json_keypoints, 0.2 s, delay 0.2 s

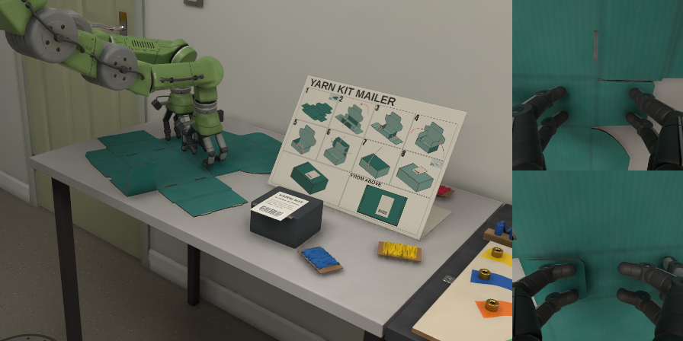R 631 -19 15, 9 12 -99, -1 99 12, 46, tips 18 -31 130, 18 31 131, -18 31 131, -18 -32 131. L 635 130 17, 1 -1 -100, -1 100 -1, 80, tips 19 48 147, 18 -48 147, -18 -48 146, -18 48 146. Base. Camera -149 -1330 642, 54 74 -40, 82 -57 5
{"right": {"points": [620.5, -33.5, 133.9, 631.8, -51.9, 11.3, 631.1, 13.6, 19.2], "thumb": [18.4, -30.9, 130.2], "index": [18.4, 31.1, 130.7], "middle": [-18.4, 31.1, 130.7], "ring": [-18.4, -31.6, 130.7]}, "left": {"points": [633.7, 130.4, 137.4, 634.7, 179.9, 17.1, 635.5, 79.7, 17.6], "thumb": [18.5, 47.8, 146.7], "index": [18.4, -48.4, 146.5], "middle": [-18.4, -48.2, 146.3], "ring": [-18.4, 47.8, 146.5]}, "base": [0.0, 0.0, 0.000]}

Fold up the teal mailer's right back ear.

{"right": {"points": [633.2, -74.5, 182.1, 633.1, -87.2, 58.1, 632.8, -20.8, 69.7], "thumb": [18.4, -31.6, 130.7], "index": [18.4, 31.3, 130.7], "middle": [-18.4, 31.3, 130.7], "ring": [-18.4, -31.4, 130.6]}, "left": {"points": [630.3, 130.0, 124.3, 630.6, 180.9, 4.2, 631.1, 78.7, 4.4], "thumb": [18.4, 48.6, 146.5], "index": [18.4, -50.4, 147.5], "middle": [-18.4, -47.7, 145.9], "ring": [-18.4, 45.5, 147.5]}}
